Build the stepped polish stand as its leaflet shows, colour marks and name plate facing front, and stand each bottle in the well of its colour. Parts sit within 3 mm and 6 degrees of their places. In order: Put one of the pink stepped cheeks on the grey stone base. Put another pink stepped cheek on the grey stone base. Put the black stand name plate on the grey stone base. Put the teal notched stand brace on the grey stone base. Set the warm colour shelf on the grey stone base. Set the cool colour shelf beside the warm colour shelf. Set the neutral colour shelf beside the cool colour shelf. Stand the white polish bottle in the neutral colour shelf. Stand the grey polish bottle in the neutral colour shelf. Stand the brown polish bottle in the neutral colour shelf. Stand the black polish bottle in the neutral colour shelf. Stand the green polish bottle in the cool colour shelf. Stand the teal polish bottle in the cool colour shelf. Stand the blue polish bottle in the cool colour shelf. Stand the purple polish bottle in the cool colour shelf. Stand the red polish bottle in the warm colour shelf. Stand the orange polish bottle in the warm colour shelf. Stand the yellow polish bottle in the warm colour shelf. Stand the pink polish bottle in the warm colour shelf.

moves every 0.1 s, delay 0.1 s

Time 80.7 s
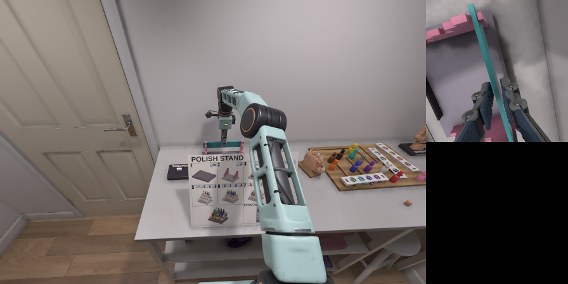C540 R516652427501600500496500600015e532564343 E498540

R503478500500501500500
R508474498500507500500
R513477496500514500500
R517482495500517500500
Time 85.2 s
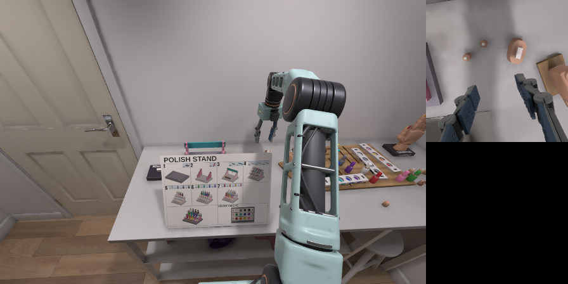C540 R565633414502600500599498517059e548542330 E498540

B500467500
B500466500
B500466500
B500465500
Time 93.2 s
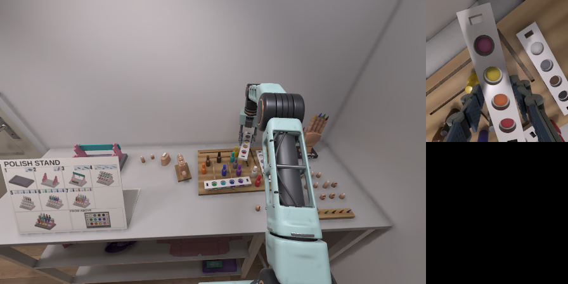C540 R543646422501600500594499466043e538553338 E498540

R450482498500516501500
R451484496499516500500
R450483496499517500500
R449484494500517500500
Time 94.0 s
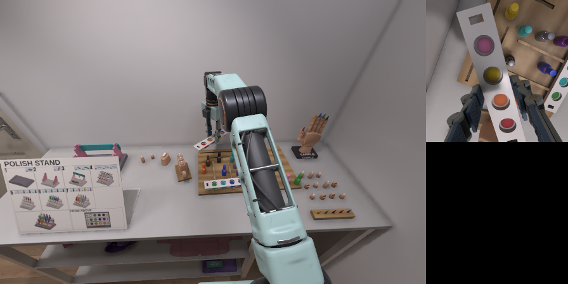C540 R499633418501600500566499425043e515548334 E498540

R449493487500518500500
R450495485500518500500
R450496484500517500500
R451497483500517500500
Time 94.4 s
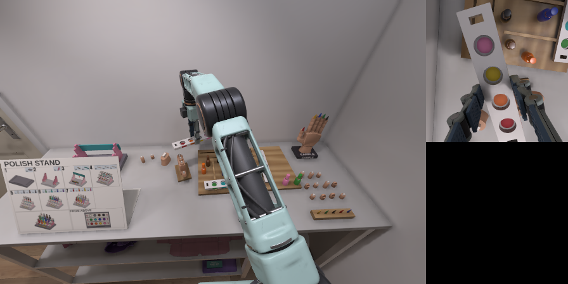C540 R477630413501600500543499410043e503548330 E498540

R451498481500517500500
R451499479500517500500
R452499479500516500500
R454500479500514500500
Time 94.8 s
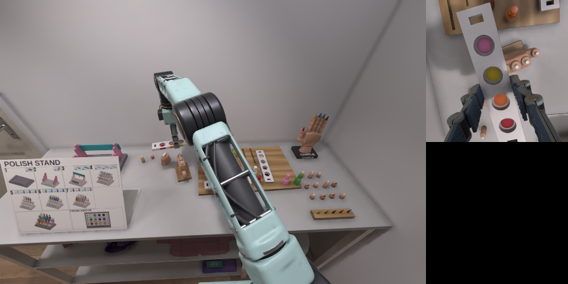C540 R455629405501600500519500402043e492549326 E498540

R458500479500512500500
R468502484500507501500
R480503490500503501500
R492503495
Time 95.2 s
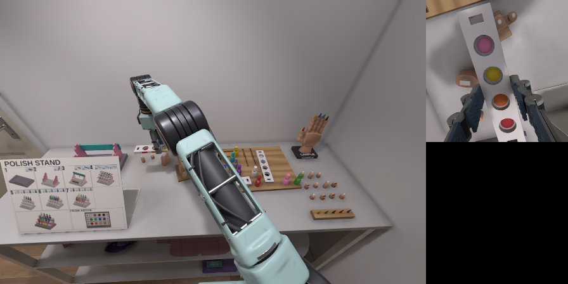C540 R439630397501600500504500400043e484552322 E498540

hold
R500499500
hold
hold
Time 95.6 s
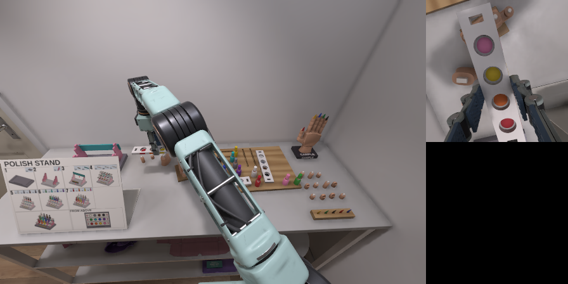C540 R437630396500600500504500400043e483552321 E498540

hold
B500502500
B500505500
B500509500
B500513500
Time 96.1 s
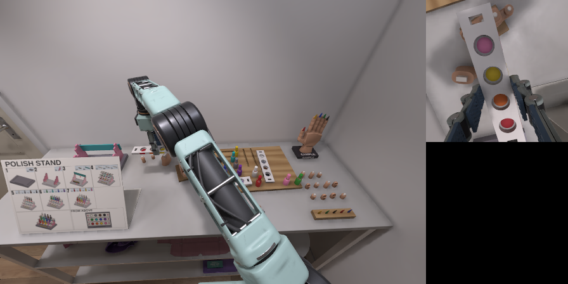C540 R437630396500600500504500400043e483552321 E498540

R500500500 B500516500
R500500500500501499500 B501519500
B501522500
B500526499
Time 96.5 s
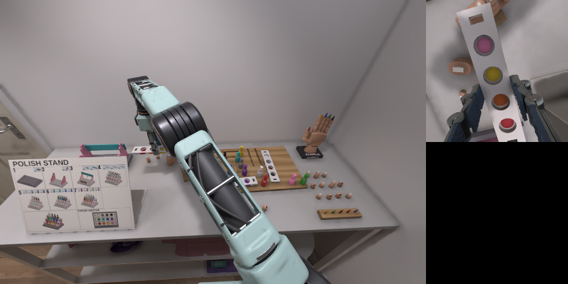C540 R438630396501600500503500400043e484553321 E498540

B500529499
B501531500
B501532500
B501535500
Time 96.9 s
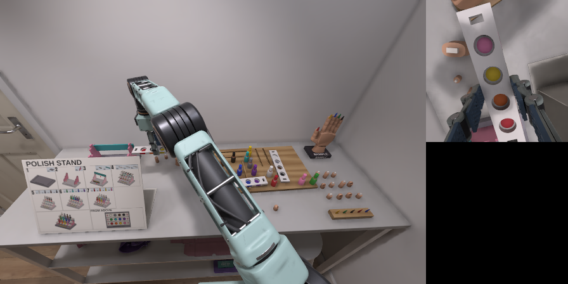C540 R438630396501600500503500400043e484553321 E498540

B500536499
B500537499
B501537500
B501538500
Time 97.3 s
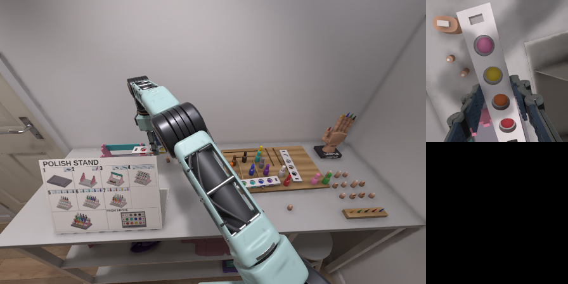C540 R438630396501600500503500400043e484553322 E498540

B501539500
B500539499
B500538499
B501536500
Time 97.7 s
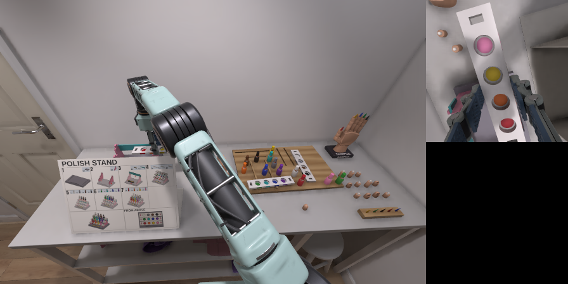C540 R438630396501600500503500400043e485553321 E498540

B501536500
B501534500
B500532500
B500529500
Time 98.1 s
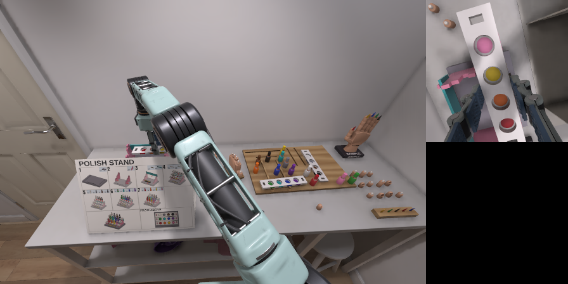C540 R438630396501600500503500400043e484553321 E498540

B501526499
B501524499
B500521500
B500518500
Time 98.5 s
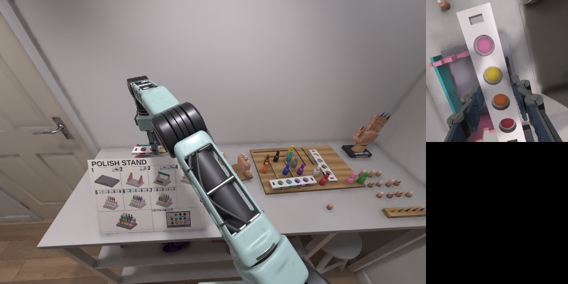C541 R438630396501600500503500400043e484553321 E498540

B500514500
B500511500
B500507500
B500504500
